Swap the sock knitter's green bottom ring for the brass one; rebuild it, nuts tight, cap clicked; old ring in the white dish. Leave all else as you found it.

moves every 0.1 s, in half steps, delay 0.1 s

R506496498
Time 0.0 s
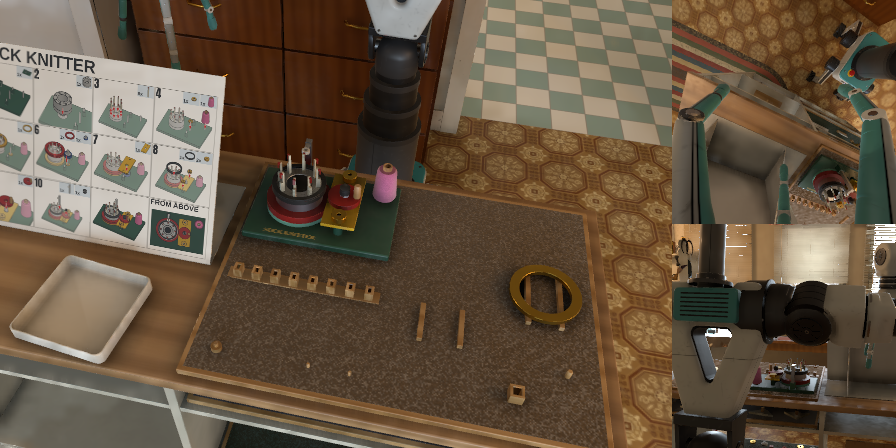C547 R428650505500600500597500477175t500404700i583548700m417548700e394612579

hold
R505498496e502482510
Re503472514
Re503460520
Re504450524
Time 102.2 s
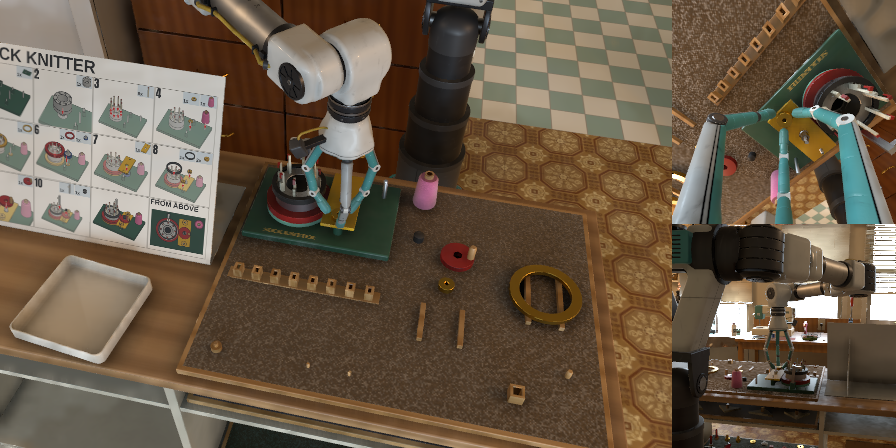C547 R507676425498600502515498599030t500479699i519510700m482510699e446591486

R501498502497648503500
R503498501497648503500
R503498501497648503500
R503500501497646503500e499506503
R501500504497646503500
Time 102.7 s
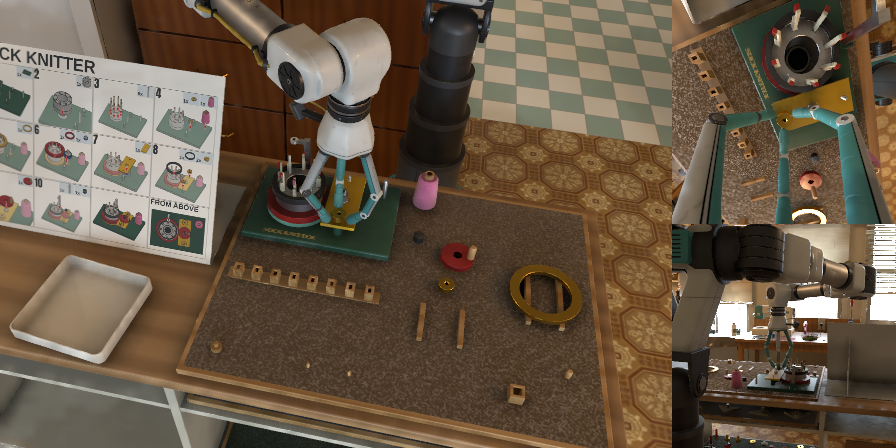C547 R507677425498600502595502530030t500479699i519510700m482510699e446593486

R501502504497648503500
R501504504497640503500
R501504502496598501500
R503502501498550501500
hold
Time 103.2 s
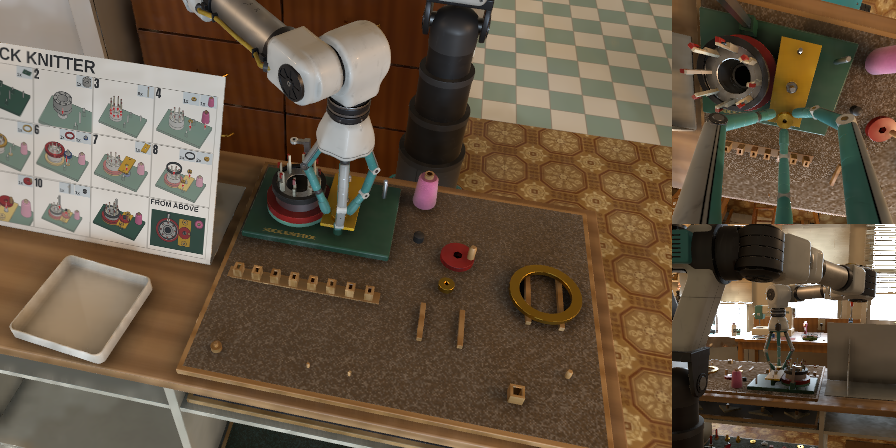C547 R507678425498600501585503448030t500479699i519510700m482510699e446595486

hold
hold
R503498503500494500500t500502500i497499500m502499500
R503498503500486500500t500504500i495498500m504498500
R503498501500474500500i495498500m504498500
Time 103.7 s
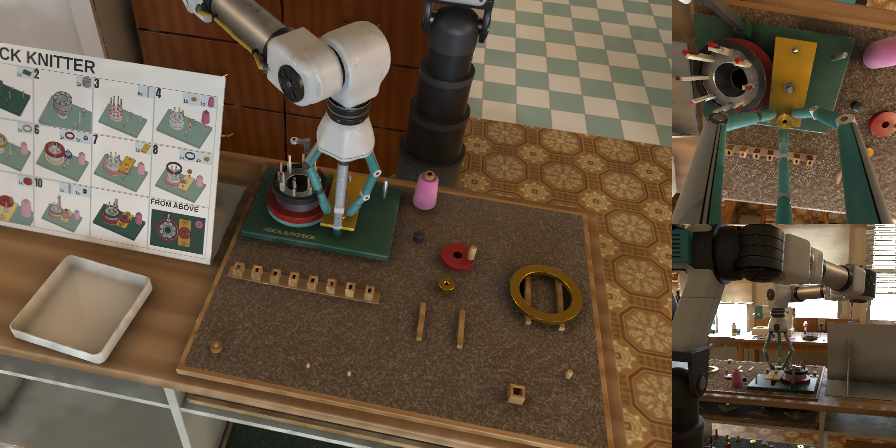C547 R507678425498600502585503448025t500481699i516509700m484509699e446596487

R503496501502458499500t500504500i495497500m504498500
R501496502502426499500t500499500i498499499m501500499
R503498501502394499500t500504499i493495497m507497498e496490501
R503498501501372497500t500509497i487491494m513494495
R503498501503364497500t500512496i484489493m517492494
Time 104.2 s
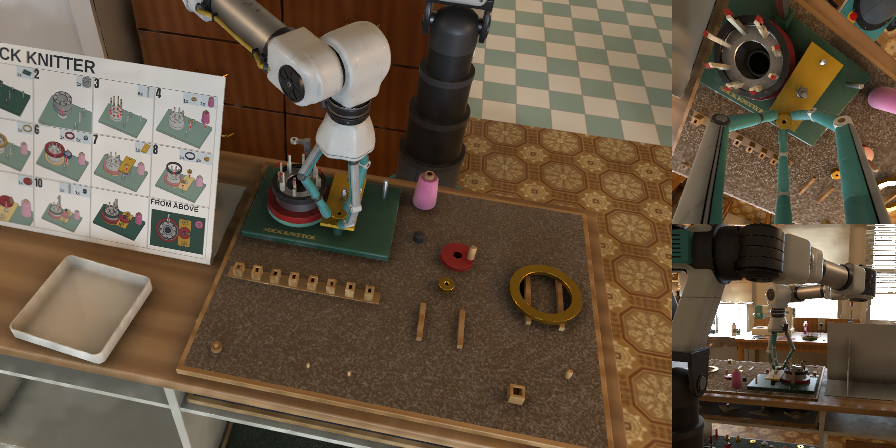C547 R507678425498600501600502505020t500484699i514509700m484507699e446594486

R503496501504360499500
R503496501504360499500t500510497m517494494
R503496501502360499500e499488498
R503496501503360497500
R503496501503360497500
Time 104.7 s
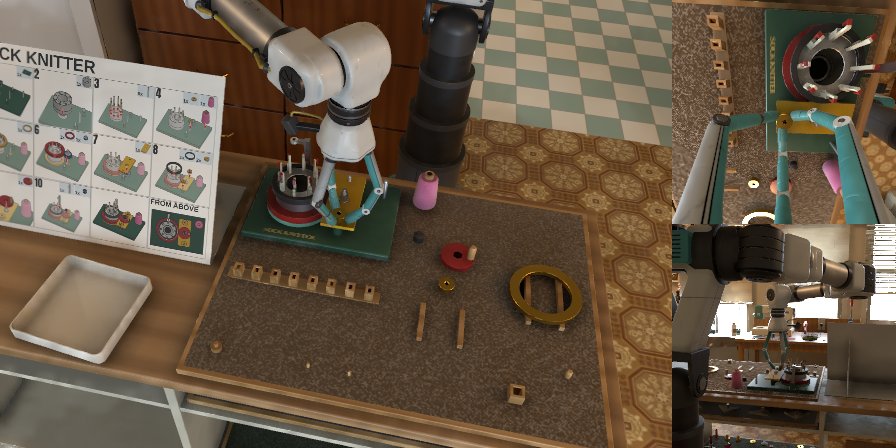C547 R507678425498600502544499590019t500485698i513510699m485506699e446592486

R503496501503360497500
R503496501501360497500
R503496503501360497500
R503496503502360499500e498490501
R503496501502360499500i485488494m517495494
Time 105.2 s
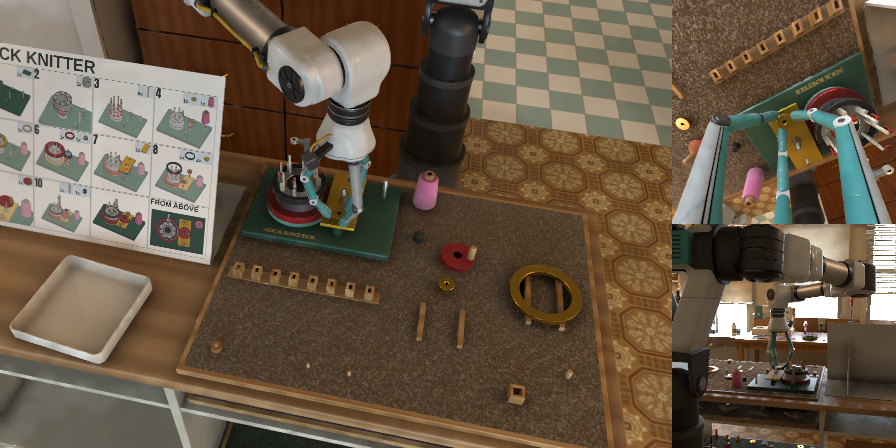C547 R507678425498600502443498582019t500485698i513510699m485506699e446591486

R503496501504360499500
R501496502504360499500
R501496502503360497500
R501496502503360497500
R501496502503360497500e498490501
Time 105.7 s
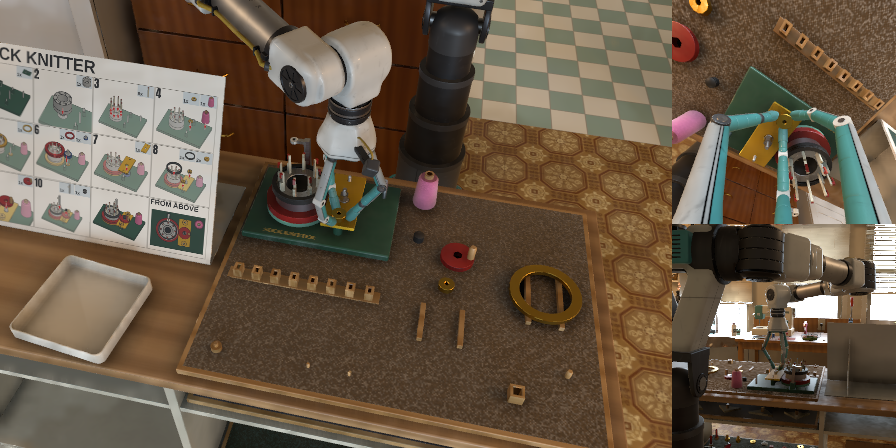C547 R507678425498600502401498490019t500485698i514509699m485507699e446590485

R501496502504360499500
R503496501502360499500
R503496501501360497500
R501496502503360497500
R501496502504360499500i484490494m517496495
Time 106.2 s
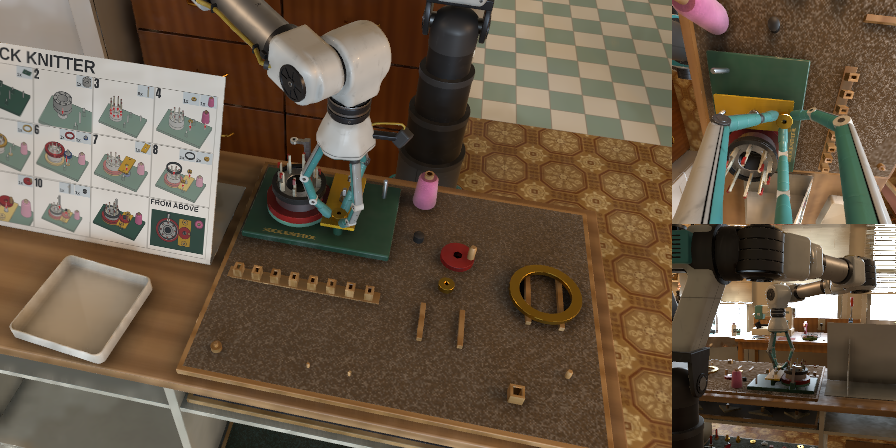C547 R507678425498600501460500408019t500484699i514509699m485507699e446588485

R503496501504360499500
R503496501504368499500
R503496501502408499500e498490501
R503496501500452500500
R503496503500484500500
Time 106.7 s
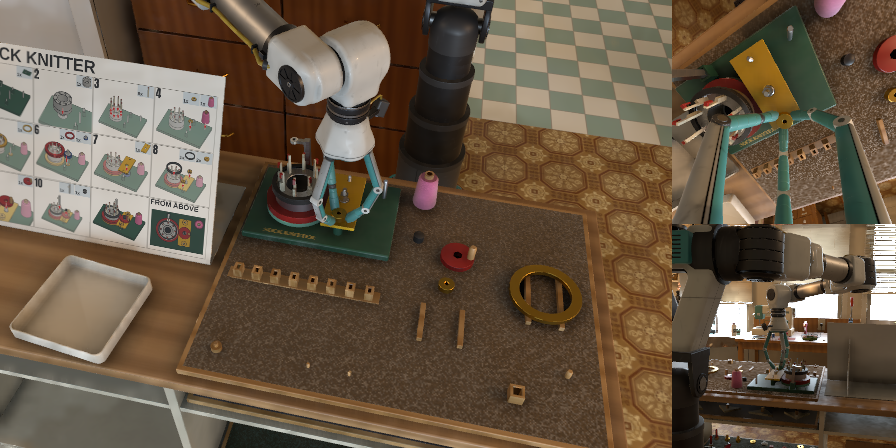C547 R507678425498600501540502408019t500485699i514509699m486507699e446587485

hold
hold
R503496501500510500500t500507498i488492496m513496496
R503496501500522500500t500502500i496497499m504499499
R503494503498546501500t500499500i501500500m499500500
R505492502499570503500t500499500i501501500m499500500
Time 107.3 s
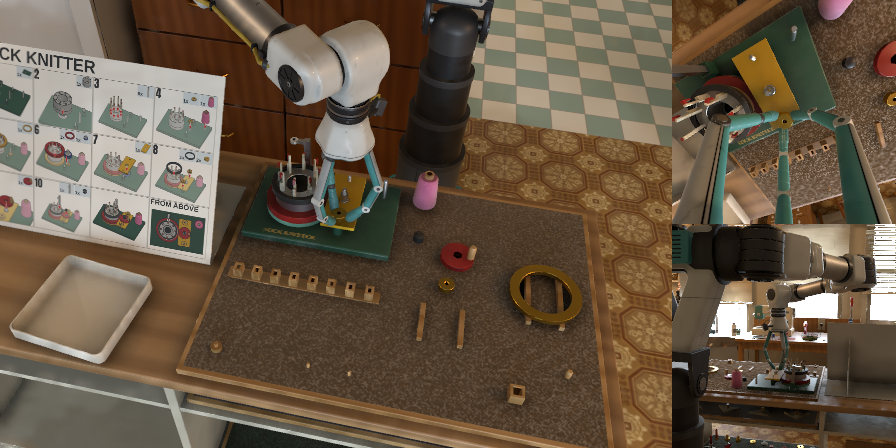C547 R507678425498600502534502406021t500484699i515509700m485508700e446587485

R505490502499600503500t500499500i501502500m498500500
R504490501497624503500t500498500i501502500m498501500
R504494499497640503500
R503496501497646503500
R503498501497646503500i501500500m499501500
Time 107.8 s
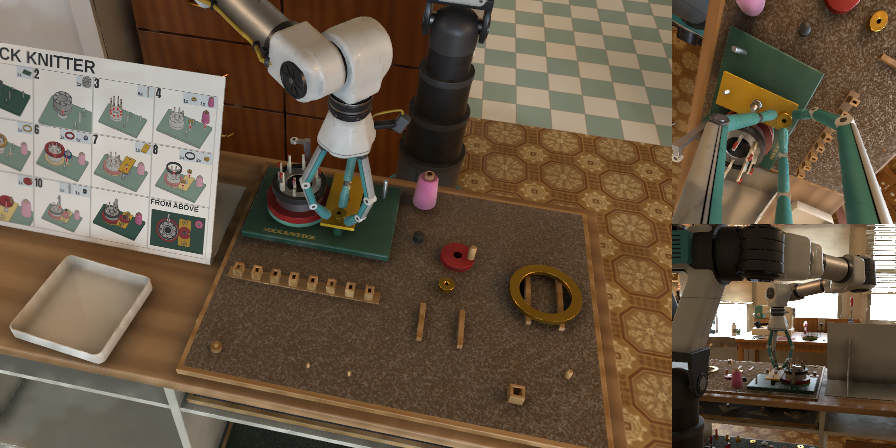C547 R507676425498600502462501407027t500481699i517511700m482509700e446588485

R503498501497646503500t500499500e497502503
R503498501496646501500
R503498501497648503500t500499500i501500499
R503498501497648503500t500499500
R502498499497646503500
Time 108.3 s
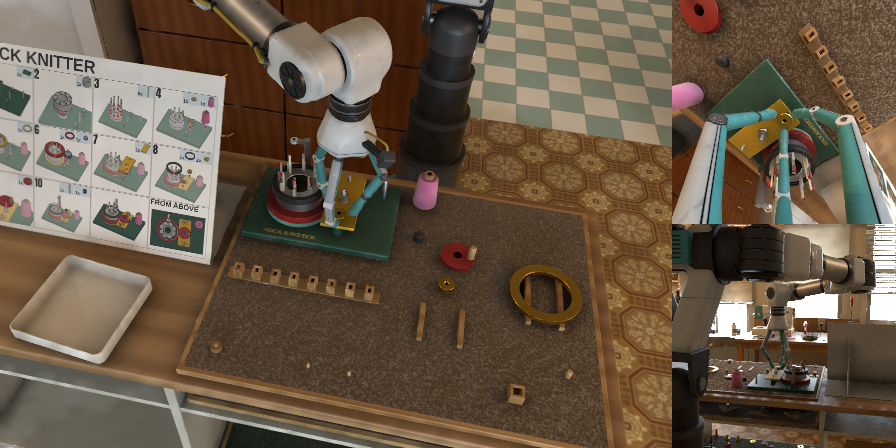C547 R507676425498600502400498504029t500480699i518511699m481510700e446589485

R502498499495646504500
R500496500495646504500e499504503
R501496502497648503500
R501498502497648503500
R503498501497648503500
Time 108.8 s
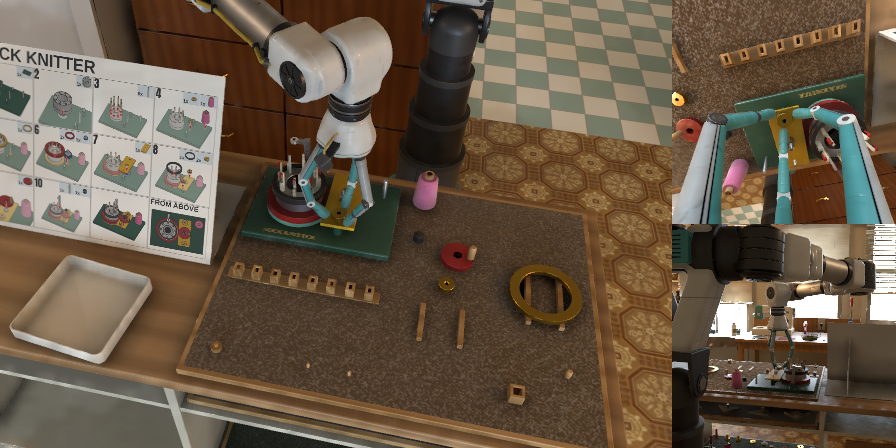C547 R507676425498600502460498592030t500479699i518511699m481510700e446590485

R503498501497646503500e497504503
R503498501497646503500
R501498502497646503500
R501498504497646503500
R501498504497648503500
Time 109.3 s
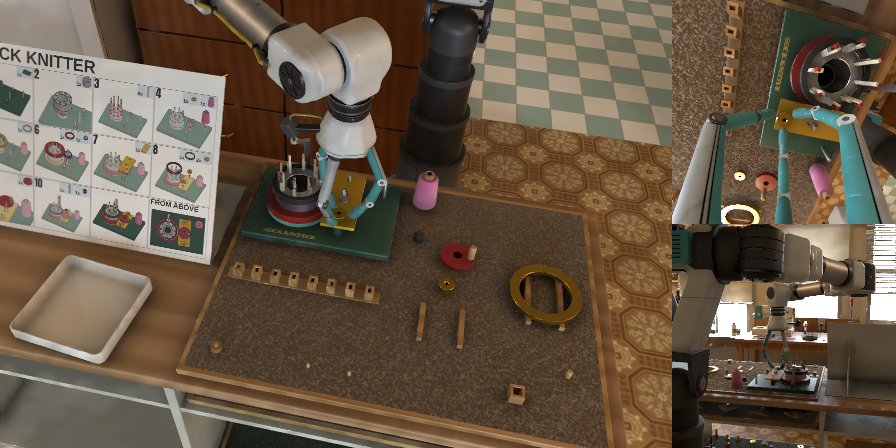C547 R507676425498600502556500583030t500479699i518511699m481510700e446591485

R503498503497648503500e496506506
R503500501497648503500
R501504502497646503500
R501506504496638501500
R501504504496596501500
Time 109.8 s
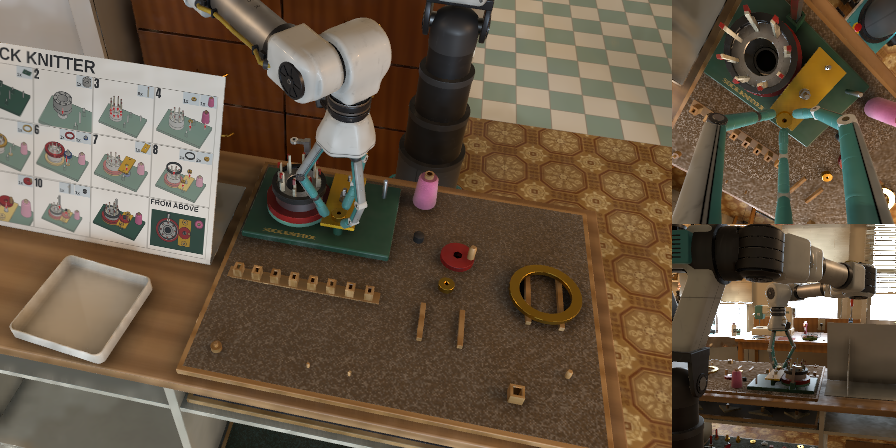C547 R507677425498600502599502486030t500479699i518511699m481510700e446593486

R501500504498550501500
R503498501
hold
hold
R503498501500494500500t500502500i499499500m504499499
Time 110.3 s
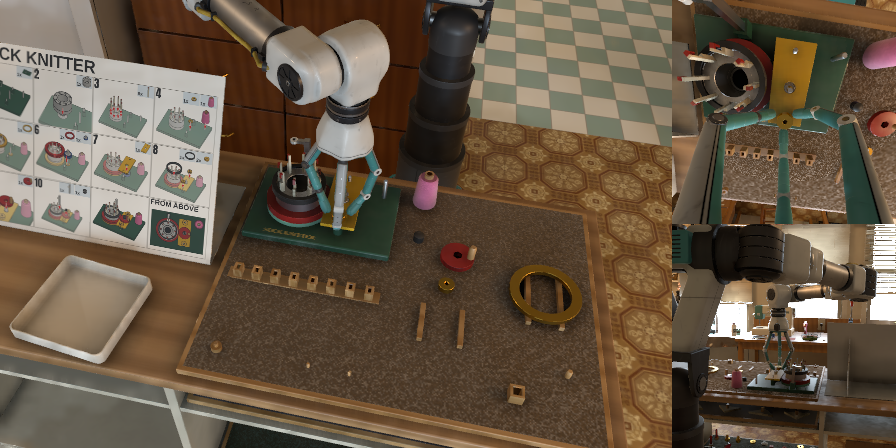C547 R507678425498600502584502446030t500479699i518511699m481510700e446595487

R504498501500486500500t500504500i497497500m505498499
R503498501500474500500m505498500
R503498501500460500500t500504500i496498500m504498500
R503498501502426499500t500504500i496498500m499501500e499490498
R503498501502394499500t500499500i499499500m502500499
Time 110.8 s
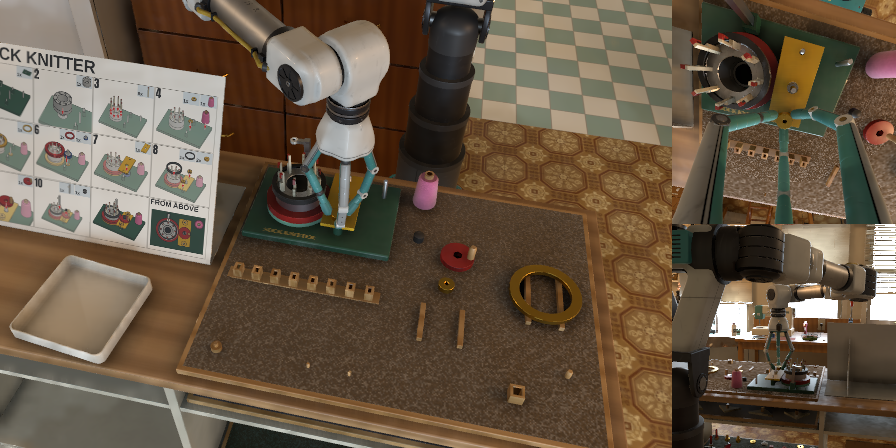C547 R507678425498600501593502462022t500483699i516510700m484508700e446594486

R503498501504372499500t500504499i494495498m510496497
R503496501504364499500t500508497i490492496m515493495
R503496501504360499500m513494496
R503496501503360497500t500509497i490490495m513493495
R503496501501360497500t500510497i488489495m515492495
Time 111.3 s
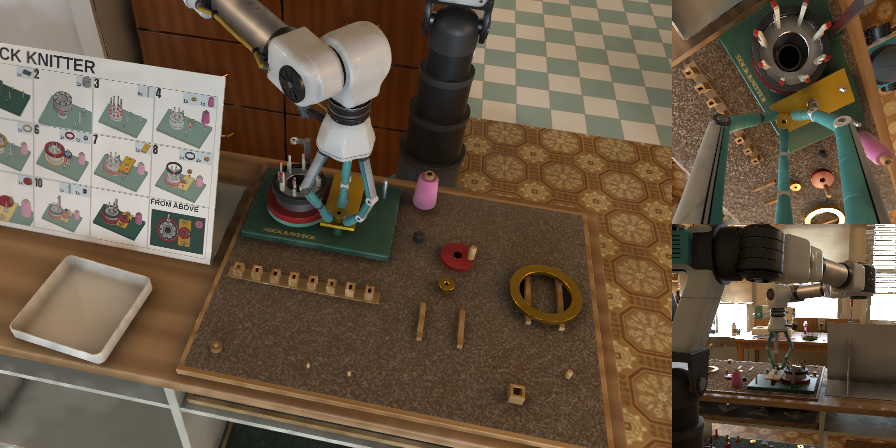C547 R507678425498600502589501546020t500484699i514510700m486508699e446593486

R503496501501360497500t500511496i487489494m516491494e498488501
R503496501502360499500
R503496501504360499500i487488494
R503496501503360497500
R503496501503360497500
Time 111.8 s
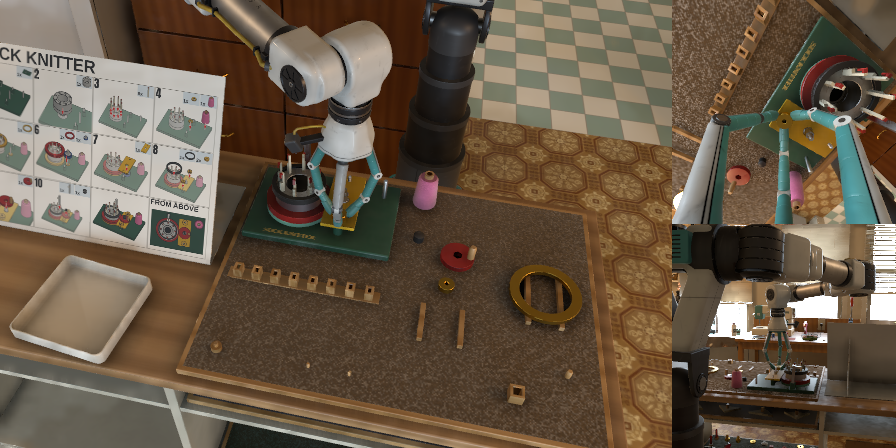C547 R507678425498600502492498600020t500484699i514509699m486508699e446591485

R503496501501362497500
R503496501501362497500
R503496501501360497500e498490501
R503496501504360499500t500510497i489489495m513491495
R503496501504360499500t500511497i487488494m515490494
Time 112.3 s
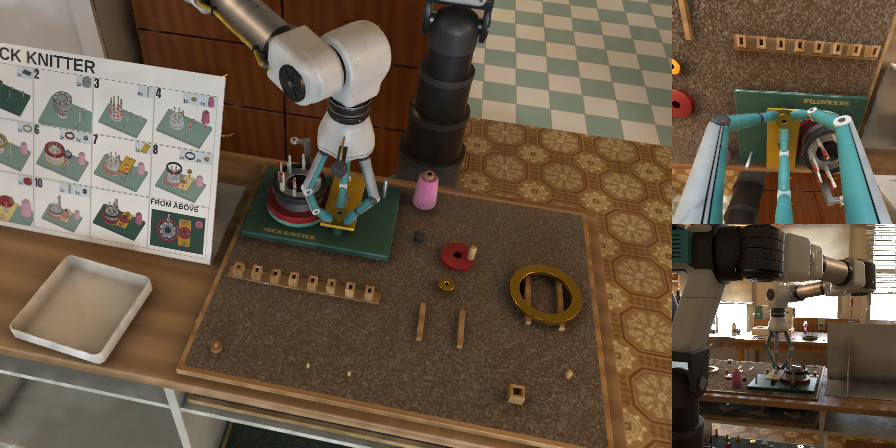C547 R507678425498600501414498551020t500484698i514509699m486508699e446590485

R503496501504360499500
R503496501503360497500
R503496503503360497500i488488494
R503496503503360497500
R503496503503360497500e498492501
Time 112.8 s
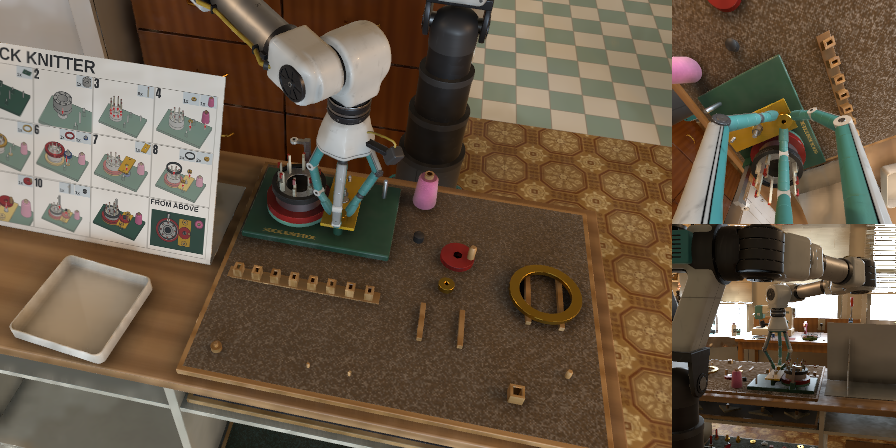C547 R507678425498600502419499441020t500484699i514509699m486507699e446589485

R503494503504360499500
R503492503502360499500
R503490503504360499500
R503490503503368497500
R503492501504408499500
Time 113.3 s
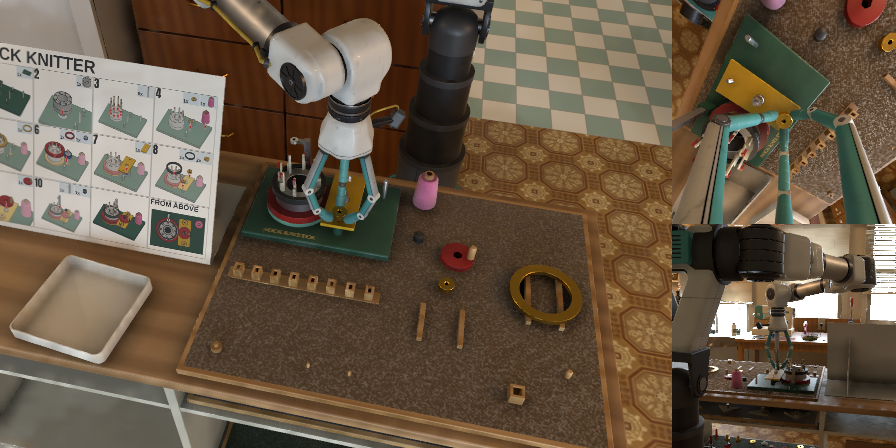C547 R507677425498600501502501400020t500484699i514508699m487508699e446587485

hold
R503496503500484500500
Rt500510497i489490495m510491496
R501498502t500508497i491492496m507493497
hold
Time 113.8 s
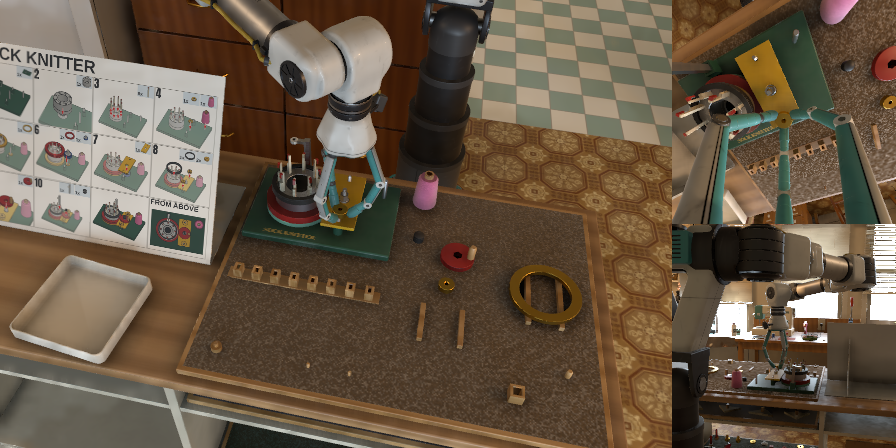C547 R507676425498600502542502409020t500483699i515507699m487507699e446587485

R501496502500502500500t500509497
R503482501500504500500
R508468499500512500500
R524468491498540501500
R544484486498574501500e526496473
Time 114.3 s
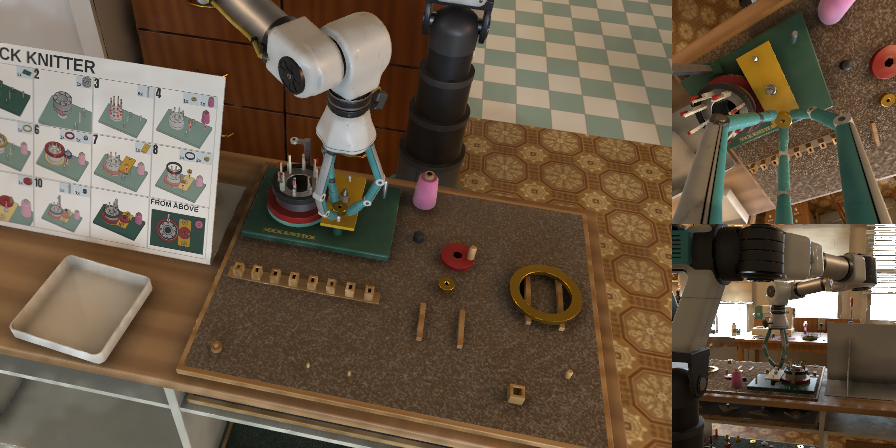C547 R507674425498600502539502408020t500482699i515507699m487507699e446586485

R558502479498604501500e535502466
R570512475498622501500t500511497m508492497
R573518473497632499500t500512497i489492496m509491497
R576520475499636498500t500513496i487491495m511490496
R576522475499638498500m512490495
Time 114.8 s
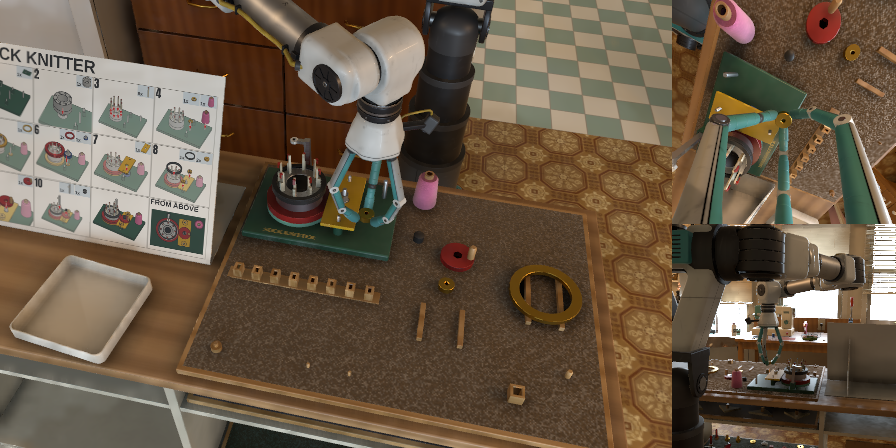C547 R521675420500600502456501410020t500483699i515507699m486507699e456588475

R575522473499638498500i487490495
R573526473500634500500
R568534475500624500500
R551544483500592500500
R531552491499556498500
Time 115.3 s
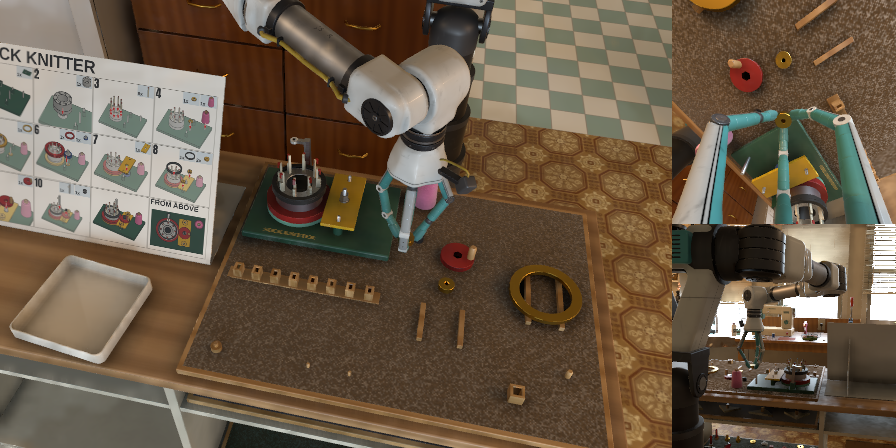C547 R535680414502600502402502480020t500483699i515507699m486506699e467593469

R514546497497526499500
R504534501t500509498i493493497m507493497
hold
Rt500510497
R503500501
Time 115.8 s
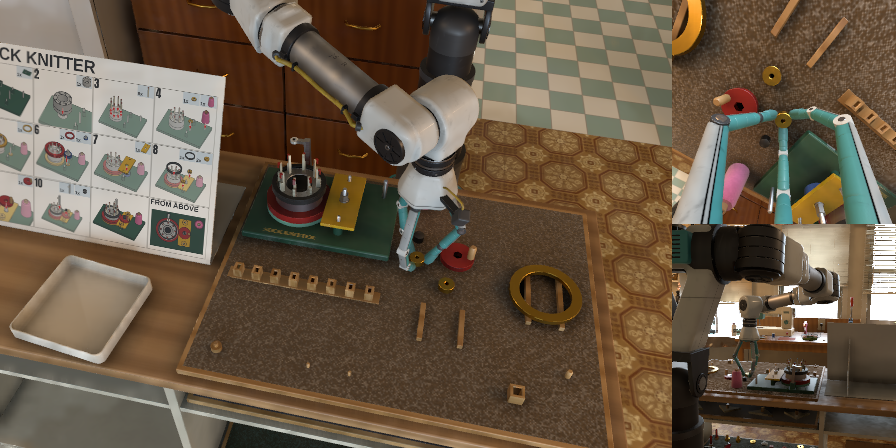C547 R539689413503600501400503505020t500482699i515507699m486506699e470598468

hold
hold
R503496501t500508498i494495498m505495498
Rt500503499i498498499m502498499
R503494501t500499500i501500500m499500500
R501492502t500499500i501500500m499500500
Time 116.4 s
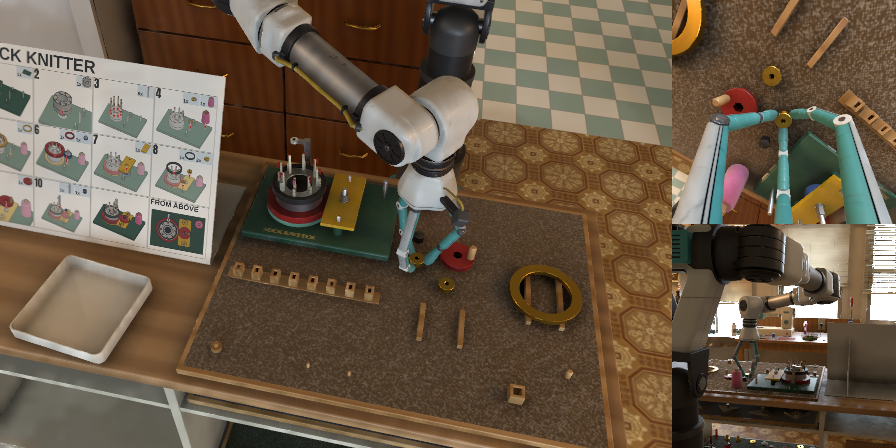C547 R539689413503600501400503505022t500481699i516508699m485507700e470598468

R501480502t500498500i502501500m498501500
R501462502t500498500i502501500m498501500
R499436504500498500500t500495500i505503500m494504500
R493414509501496502500t500490500i509506500m490507500e484450502
R473402520501486502500t500485500i513508500m487509500
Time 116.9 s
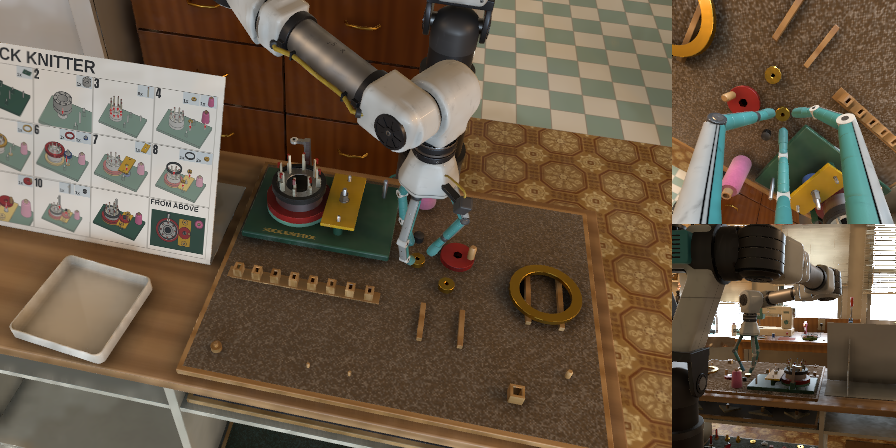C547 R539682413503600500400503504033t500476699i520510699m480510700e469595468

R450402531501478502500t500483500i514509500m485509500
R425422546500468500500t500483500i515509500m485509500
R409442554500460500500t500484500i515509500m485509500
R399458562501456502500t500484500i515509500m485509500
R397464563501454502500t500490500
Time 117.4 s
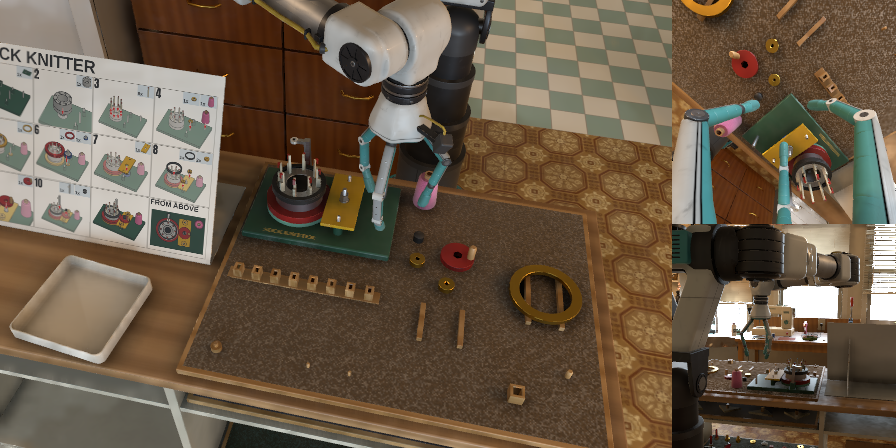C547 R522664423502600500402502480094t500446700i546526699m454526700e452584479

R395468564501454502500
R395470564501454502500
R395478564501454502500
R399490562501454502500
R418522551501462502500e450504580
